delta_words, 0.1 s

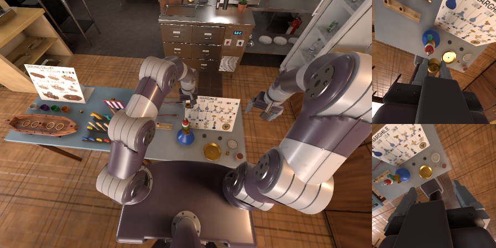R 333 540 358, 5 99 13, 92 0 -40, 94. L 11 672 507, 1 100 0, 99 -1 12, 31. Base. Camera 1115, 0 87 49, 100 0 0

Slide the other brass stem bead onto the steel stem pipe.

R left 1 away 1 L left 1 close 10 B492486530
